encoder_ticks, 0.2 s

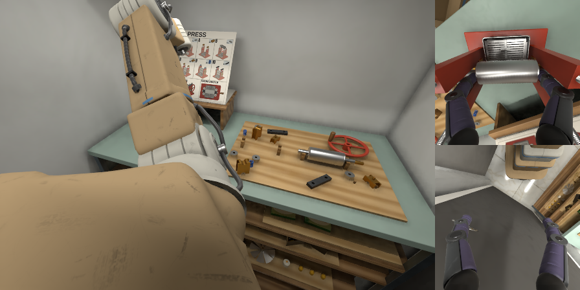R joints 161 17 -127 96 -77 61 64, 346 -215 298, 0 0 -100, 0 100 0, 126, tips 0 -74 146, 0 74 147. L joints 24 127 -80 65 -52 53 -5, -3 766 123, 0 0 -100, -56 83 0, 107, tips 0 62 147, 0 -62 147. Torso joints 395. Base. Head 80 36. Camera 45 92 479, 14 79 -59, 99 -17 0
3875,2244,604,3142,1175,2744,2781,126,0,-74,146,0,74,147,2325,3498,1136,2785,1453,2647,1990,107,0,62,147,0,-62,147,395,0,0,2048,2960,2460

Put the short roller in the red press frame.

3875,2246,604,3144,1176,2743,2781,126,0,-74,146,0,74,147,2328,3500,1137,2789,1452,2643,1991,92,0,24,145,0,-4,138,395,0,0,2048,2960,2460
